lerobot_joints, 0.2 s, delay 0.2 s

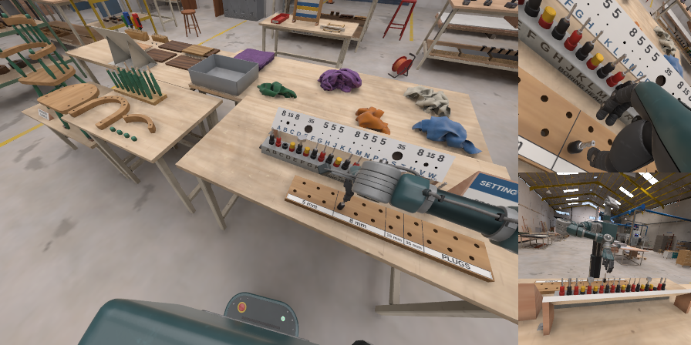R joints 80 61 -97 127 38 -81 86, 485 -198 118, 0 -8 -100, 97 -23 2, 37, tips 15 21 124, 24 73 125, 7 73 125, -10 40 66, -22 39 59. Torso joints 742. Base. Camera 126 11 616, 60 13 -79, 22 -98 0
{"j1.pos": 80.2, "j2.pos": 60.7, "j3.pos": -96.7, "j4.pos": 126.9, "j5.pos": 38.1, "j6.pos": -81.0, "j7.pos": 85.8, "grip.pos": 39, "thumb_x.pos": 15.1, "thumb_y.pos": 20.7, "thumb_z.pos": 124.4, "index_x.pos": 24.2, "index_y.pos": 72.6, "index_z.pos": 125.1, "middle_x.pos": 6.5, "middle_y.pos": 73.2, "middle_z.pos": 124.9, "ring_x.pos": -9.5, "ring_y.pos": 40.2, "ring_z.pos": 66.0, "little_x.pos": -21.6, "little_y.pos": 39.1, "little_z.pos": 59.3, "t1.pos": 741.9, "forward.pos": 0.0, "left.pos": 0.0, "turn_left.pos": 0.0}

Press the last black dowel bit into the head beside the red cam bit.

{"j1.pos": 79.6, "j2.pos": 62.5, "j3.pos": -97.2, "j4.pos": 127.9, "j5.pos": 37.3, "j6.pos": -80.3, "j7.pos": 84.9, "grip.pos": 39, "thumb_x.pos": 15.2, "thumb_y.pos": 20.6, "thumb_z.pos": 124.0, "index_x.pos": 24.1, "index_y.pos": 72.7, "index_z.pos": 125.0, "middle_x.pos": 6.5, "middle_y.pos": 73.2, "middle_z.pos": 124.9, "ring_x.pos": -9.5, "ring_y.pos": 40.2, "ring_z.pos": 65.8, "little_x.pos": -21.2, "little_y.pos": 38.9, "little_z.pos": 58.7, "t1.pos": 741.9, "forward.pos": 0.0, "left.pos": 0.0, "turn_left.pos": 0.0}
